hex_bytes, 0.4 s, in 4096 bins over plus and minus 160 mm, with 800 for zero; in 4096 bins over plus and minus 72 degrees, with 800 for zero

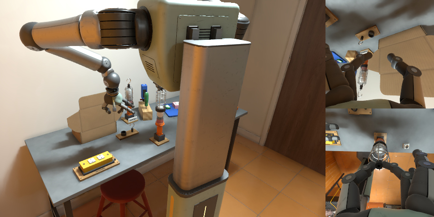R 14 415 1138, -1 100 -1, 70 1 71, 12, tips 0 -18 144, 23 78 145, 0 12 145, -23 78 145. L -241 541 1068, -8 91 41, -98 0 -18, 34, tips 0 27 145, 23 -103 129, 0 -25 147, -23 -102 129. Camera 1518, 2 43 90, 100 -5 0

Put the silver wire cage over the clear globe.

80080FAE87FA803795FEE8008277EE8008008008007C67E38008008007FE7F77FD800800800BA0800800800800800800800800800800800800
